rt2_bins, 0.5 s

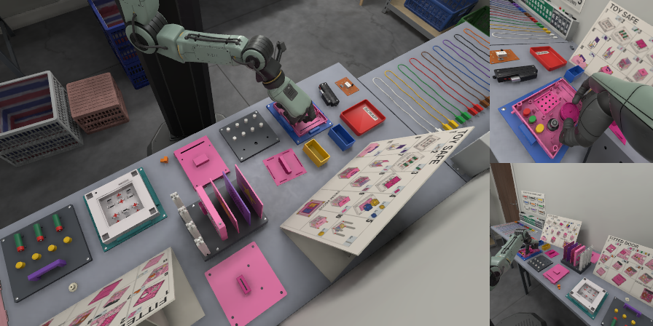R 299 373 32, -10 12 -99, 75 66 0, 23, tips 22 27 129, 23 84 131, 8 54 77, -13 51 68. Base. Camera 803 97 770, -44 10 -89, 19 98 1

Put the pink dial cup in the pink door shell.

0 127 128 121 128 128 128 237 128 128 128 128 128 128 128 128 128 128 128 128 128 128 128
